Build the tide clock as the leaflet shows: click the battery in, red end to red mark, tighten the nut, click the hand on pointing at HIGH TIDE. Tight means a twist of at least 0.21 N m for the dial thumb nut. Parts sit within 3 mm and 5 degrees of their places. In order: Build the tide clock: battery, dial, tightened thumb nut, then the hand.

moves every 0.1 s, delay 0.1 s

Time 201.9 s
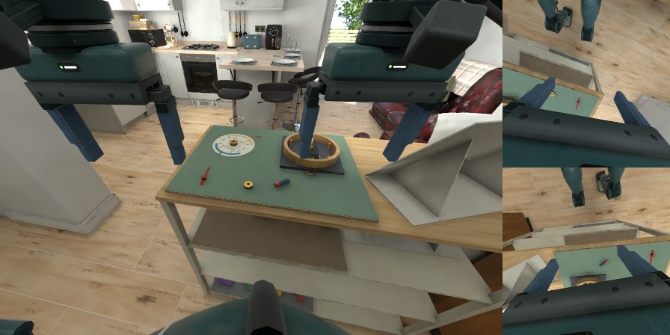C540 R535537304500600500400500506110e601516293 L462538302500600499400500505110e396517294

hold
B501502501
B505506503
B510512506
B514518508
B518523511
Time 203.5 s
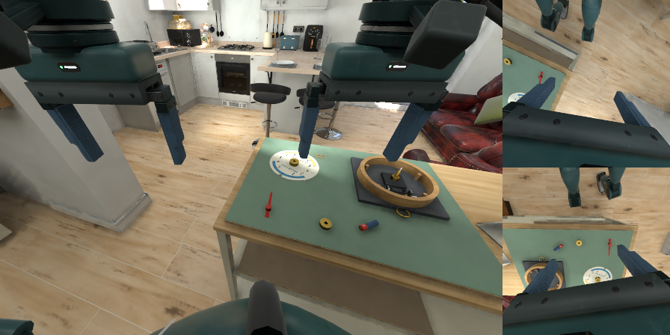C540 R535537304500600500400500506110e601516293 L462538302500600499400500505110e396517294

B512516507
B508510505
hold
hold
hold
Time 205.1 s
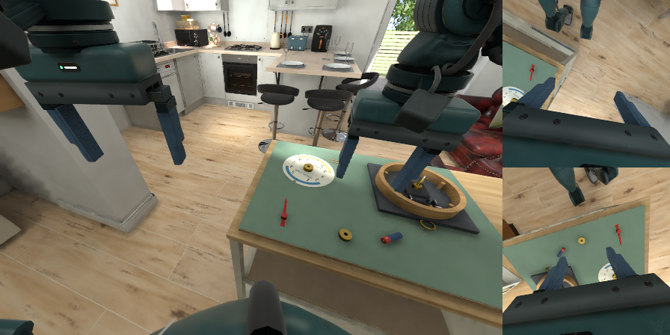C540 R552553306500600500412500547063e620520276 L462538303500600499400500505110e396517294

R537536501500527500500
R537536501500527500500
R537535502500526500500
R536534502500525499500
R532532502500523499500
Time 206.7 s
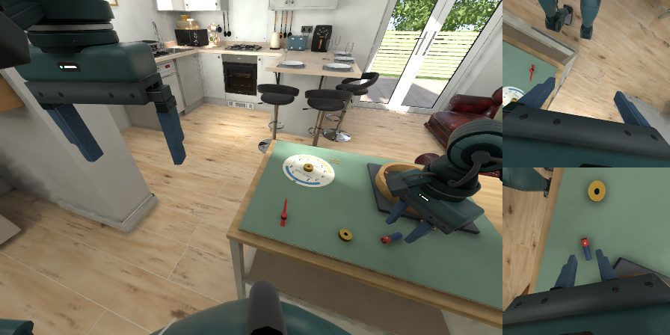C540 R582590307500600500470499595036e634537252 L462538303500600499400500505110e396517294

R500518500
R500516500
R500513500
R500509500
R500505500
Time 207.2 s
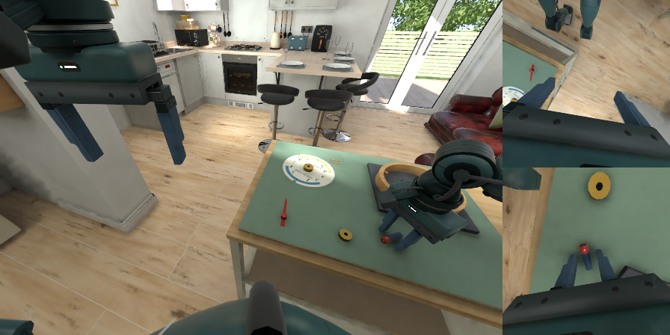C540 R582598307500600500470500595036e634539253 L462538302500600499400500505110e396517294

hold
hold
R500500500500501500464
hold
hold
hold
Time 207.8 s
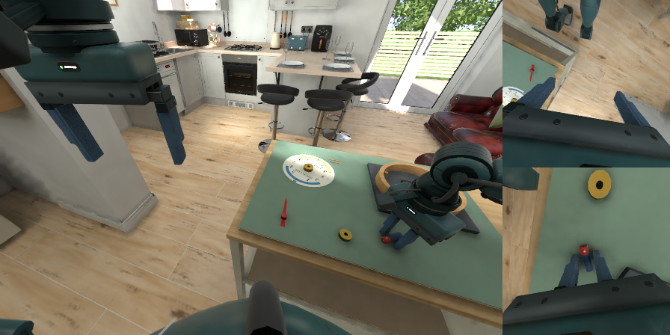C540 R582598307500600500470500596018e634539253 L462538302500600499400500505110e396517294

hold
hold
hold
hold
R500488501
R500475501
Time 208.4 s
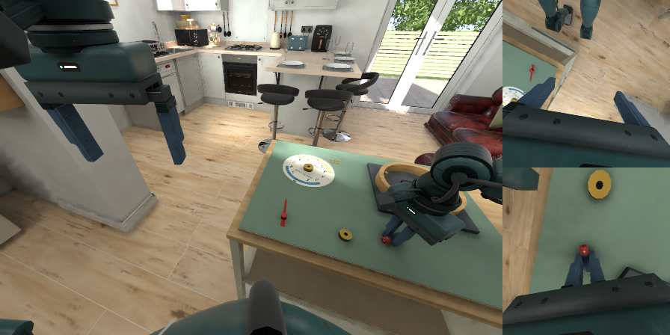C540 R582596307500600500470500596012e634539252 L462538302500600499400500505110e396517294

R500466500499502500500
R501462500499505499500
R504464504500508499500
R509470508500510500500
R517480513500511500500
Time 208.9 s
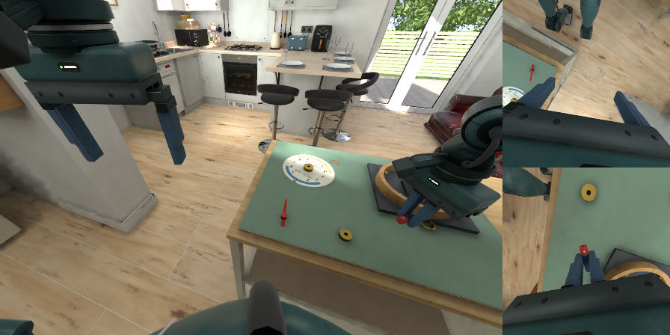C540 R584577309500600500481500598012e634535254 L462538303500600499400500505110e396517294

R525489518500512500500e500496499
R532496523500513500500e500495499
R537499527500514500500e499498503
R538500528500515499500
R537501527500515499500
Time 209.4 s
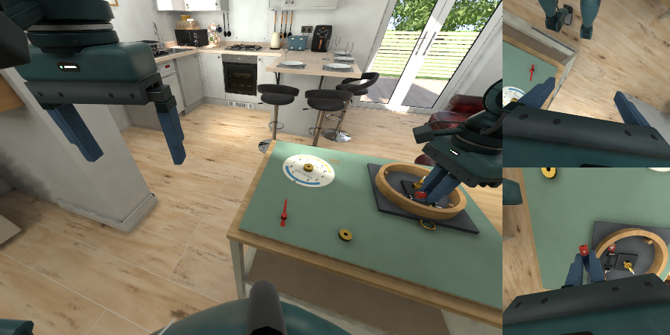C540 R602574322499600499507501600012e633534255 L462538302500600499400500505110e396517294

R532503524501513499500
R526506519501510499500
R518511514500508499500
R512516509500508500500
R506519504501507500500
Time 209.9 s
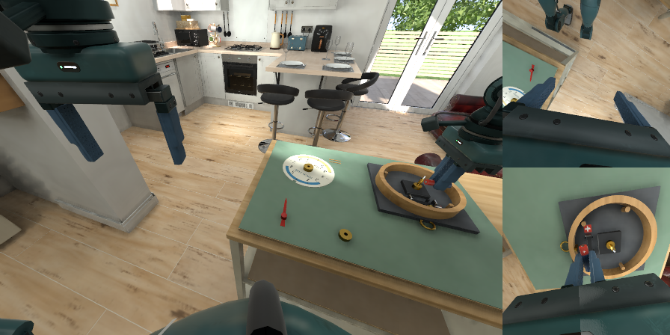C540 R614579331499600499526501596012e632535259 L462538302500600499400500505110e396517294

R502520501501506500500
R500517500500504500500
R500513500
R500507500
hold
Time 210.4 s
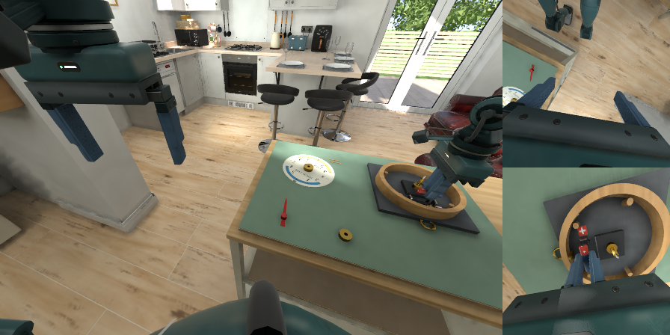C540 R615587331500600500532500595012e632537259 L462538302500600499400500505110e396517294

hold
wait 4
R500501501
R501502501500501500500
R501503501
R500504501
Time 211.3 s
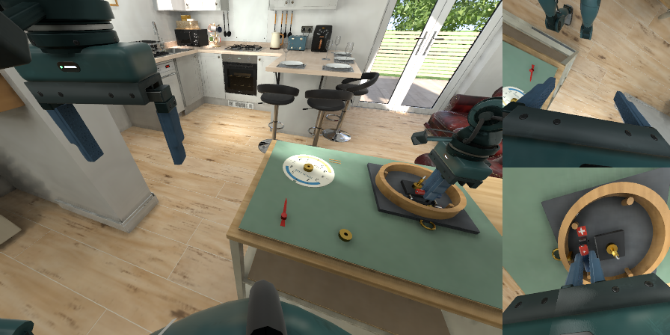C540 R615587332499600500533500594012e632537259 L462538303500600499400500505110e396517294

R499505500
R500506500
R500506500
R500505500
R500505500
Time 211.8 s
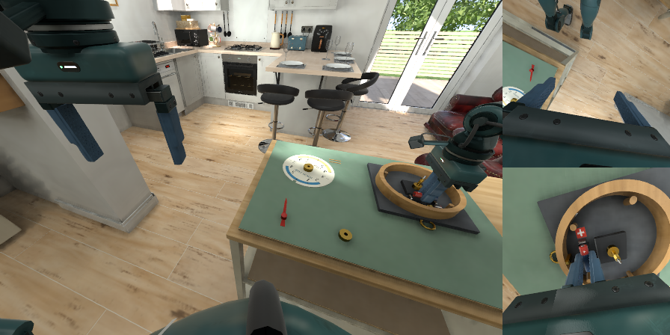C540 R615590332500600500533500594012e632538259 L462538302500600499400500505110e396517294

R500506500
R500506500
R500505500
R499505500
R499507500
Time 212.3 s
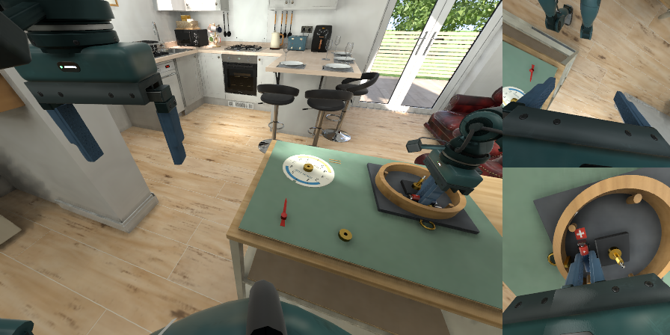C540 R615593332500600500533500594012e632538259 L462538303500600499400500505110e396517295

R499507500
R499506500500500500500
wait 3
R499502500
R499500500
hold
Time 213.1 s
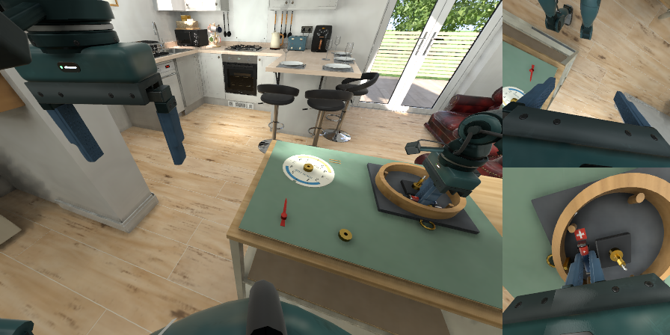C540 R615594332500600500533500594012e632539259 L462538303500600499400500505110e396517294

R499499501
hold
hold
R499499501500500500514
R499499500500500500508
R500500500
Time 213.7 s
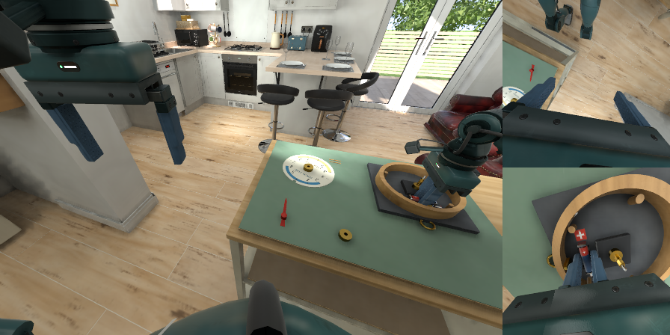C540 R615593331499600499533501594025e632539259 L462538303500600499400500505110e396517294

hold
hold
hold
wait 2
R500488500
R500475500
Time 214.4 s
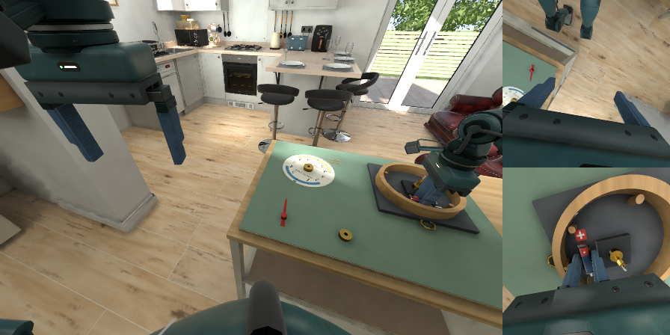C540 R615593332500600500533500594020e632538259 L462538302500600499400500505110e396517294

R500468500501499500500
R499467501500499500533e499490501
R496471503500499500500e497488506
R491477507
R483486510500499500500
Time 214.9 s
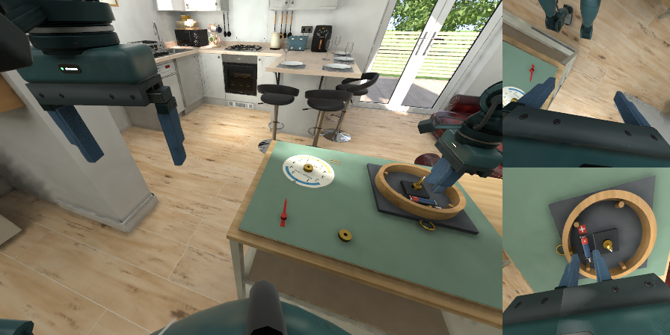C540 R614577333500600501532499595035e631533261 L462538303500600499400500505110e396517294

R476494515500498500500
R467499519
R461500523500498500500
R458500525500498500500
R457501526500498500500
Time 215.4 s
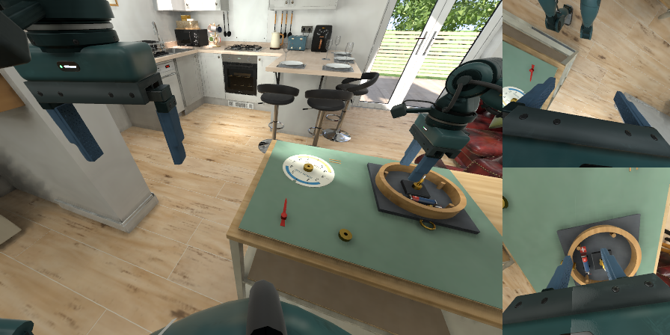C540 R597574343500600500529500596053e623531275 L462538302500600499400500505110e396517294

R456501526500498500500
R456500526500497500500
R457500526
R457500526501498500500
R458501525501498500500e466495525
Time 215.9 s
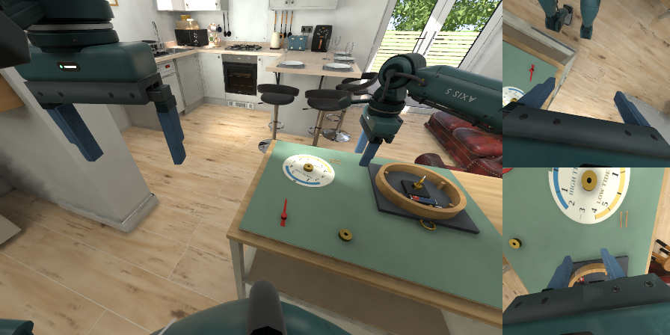C540 R573574357500600500525500597053e606530293 L462538302500600499400500505110e396517294

R459501524500498500500
R464502521500498500500
R469506518501498500500
R477512514
R484518510501499500500
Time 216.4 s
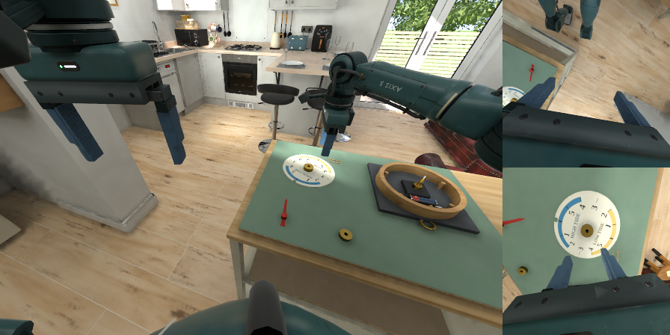C540 R553576368500600500521500598053e589530304 L462538302500600499400500505110e396516294

R492522505500499500500
R497523502500499501500
R499519501
R499513500
R500507500
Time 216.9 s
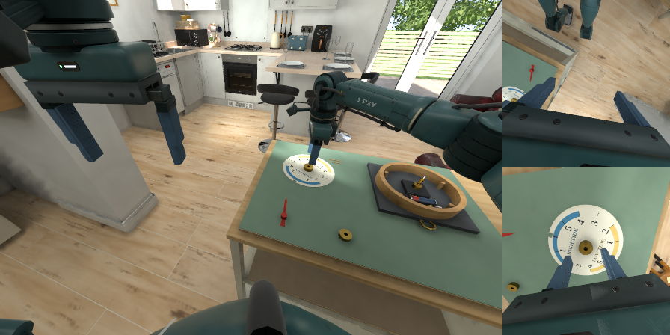C540 R550587371499600500520500598053e587535305 L462538302500600499400500505110e396516294

R500502500
hold
hold
hold
R500507500
R500514500
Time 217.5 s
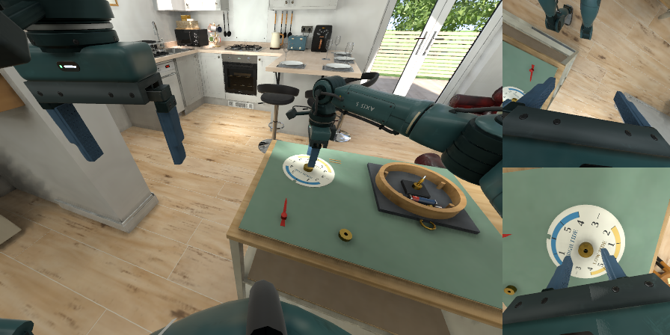C540 R550588371499600500520500598053e587536305 L462538303500600499400500505110e396517294

R500517500
R500515500
R499512499
R499509499
R500505500
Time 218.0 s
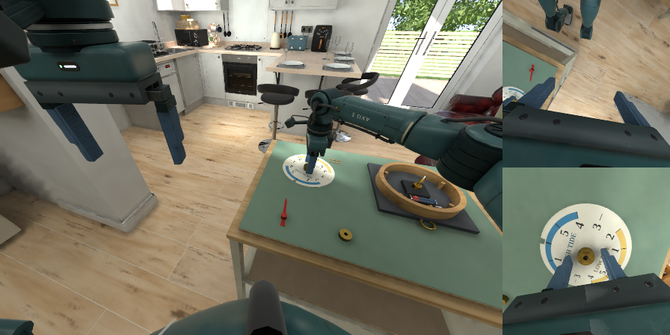C540 R549596370499600500520500598053e587539305 L462538303500600499400500505110e396517294

hold
hold
R500500500500499499460
R500500500500499500460
R500499500500500500460
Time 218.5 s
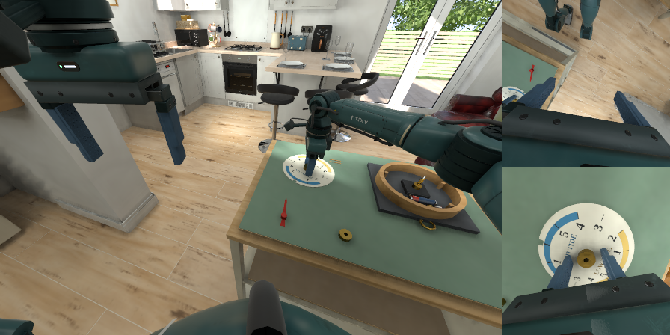C540 R549597370500600500519500598044e587539305 L462538302500600499400500505110e396517294

R501500500500500500460
R500500500500500500465
hold
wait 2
R500487500
R500474501
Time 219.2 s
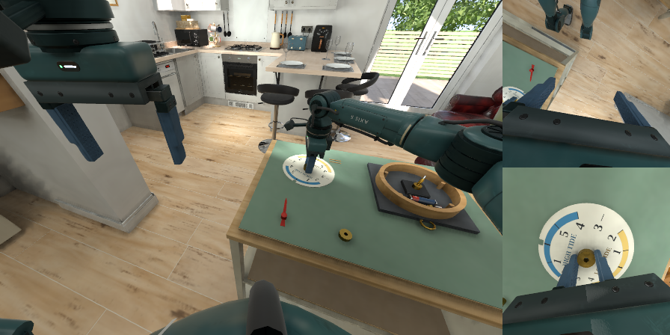C540 R550596370500600500519500598030e587538305 L462538302500600499400500505110e396517294

R500463501500499500500
R501460499500497500500
R508463497500496500500
R516471494500495500500
R525482490500494500500
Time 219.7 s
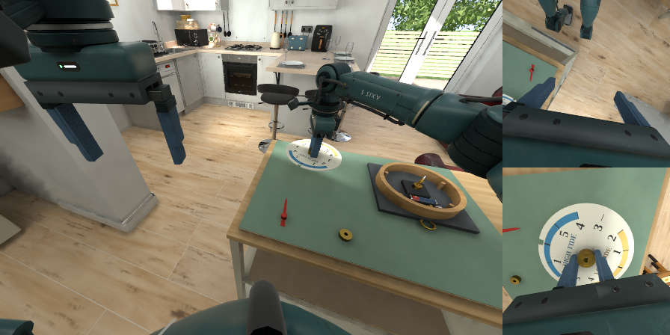C540 R552577370500600500515500599030e589530303 L462538303500600499400500505110e396517294

R534492487500494500500
R542497484500494500500
R547499481500493500500
R549499480499492500500
R549500481499492500500
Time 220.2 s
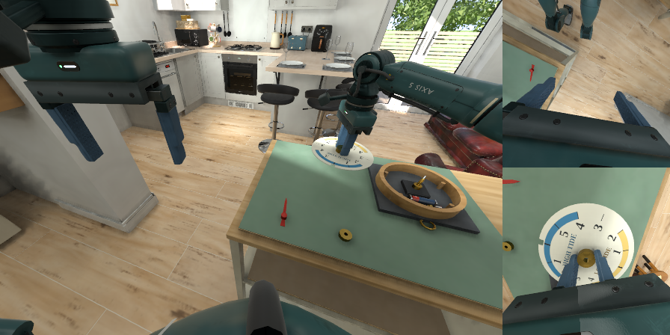C540 R573574361500600501502499600030e607530292 L462538302500600499400500505110e396517294

R549500481500492500500
R549500480500492500500
R549499480499492499500e523499473
R548499481499492499500
R544499483500492500500
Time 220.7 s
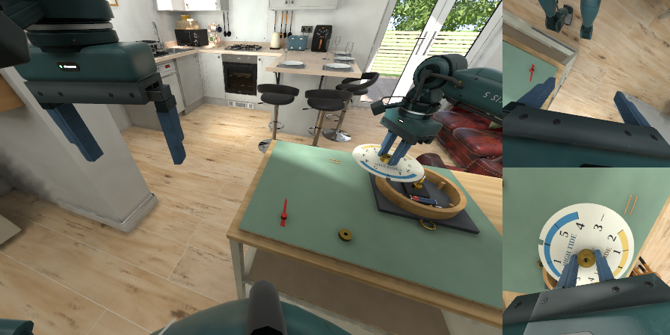C540 R600574350500600500486500599030e622531278 L462538302500600499400500505110e395517294

R539500485500494500500
R531501488500495500500
R524503491500496500500
R514507494
R506510497
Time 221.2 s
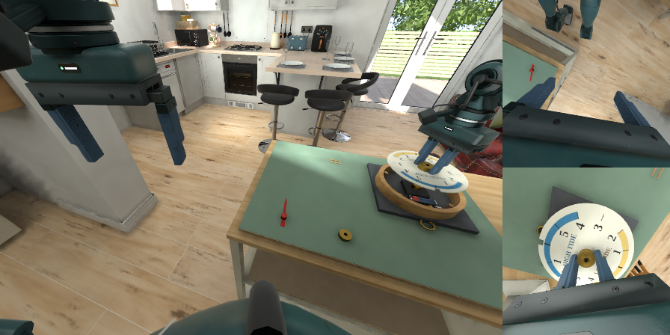C540 R618576344499600501476499597030e627533269 L462538302500600499400500505110e395517294

R502507499
hold
hold
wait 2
R500499500500499500500
hold
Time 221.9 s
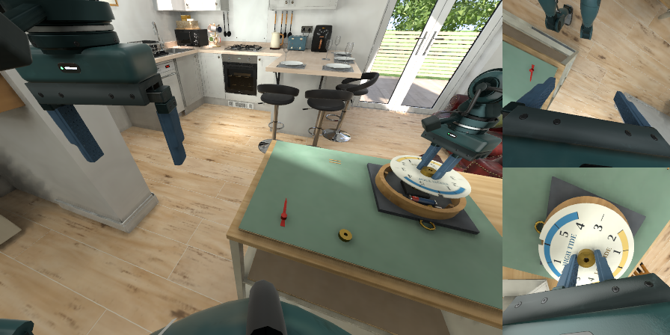C540 R619578343500600501476499597030e627534269 L462538302500600499400500505110e396517294

hold
hold
R499500500
R499502500
R500504500500499500500
R500504500
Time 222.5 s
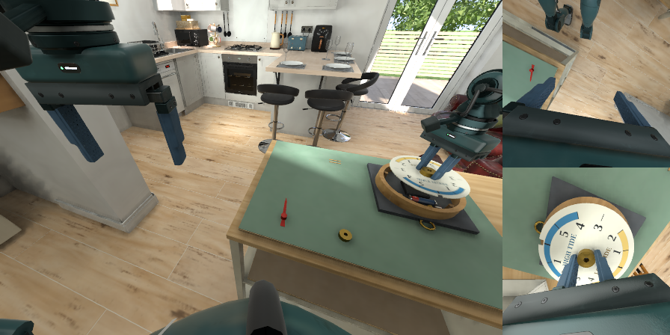C540 R619579343500600501475499597030e627534269 L462538302500600499400500505110e396517294

R500504500
R500505500
R500505500
R500505500
R500505500
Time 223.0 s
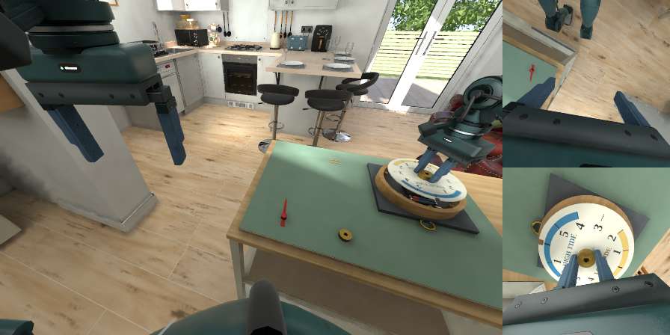C540 R619582343500600501475499597030e627535269 L462538302500600499400500505110e396517294

R500505499
R499505499
R499505500
R500505501
R500505500
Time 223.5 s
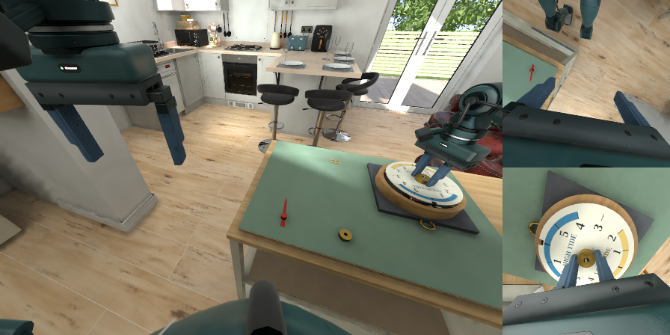C540 R619585343500600501475499597030e628536269 L462538302500600499400500505110e396517294

R500505500
R500505500
R500504500
R500503500
R500502500
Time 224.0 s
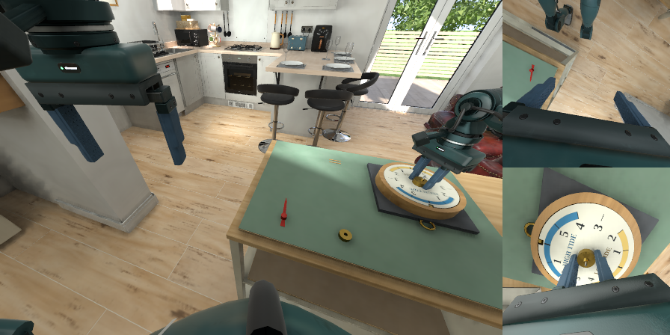C540 R619588343500600500475499597030e628537269 L462538302500600499400500505110e396517294

R500502500
R500502500
hold
hold
R500501500500500500514
R500501500500500500511
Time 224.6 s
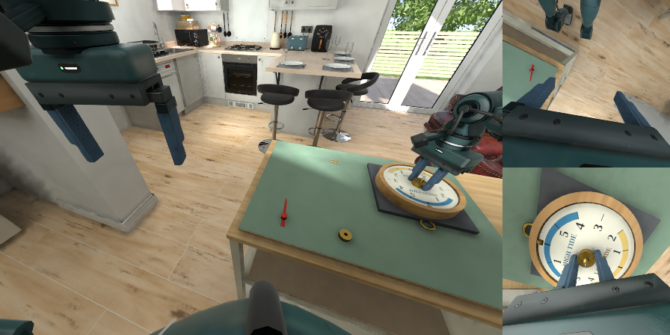C540 R619589343500600501475499597030e628537269 L462538302500600499400500505110e396517294

hold
hold
hold
hold
R500488500
R500476499
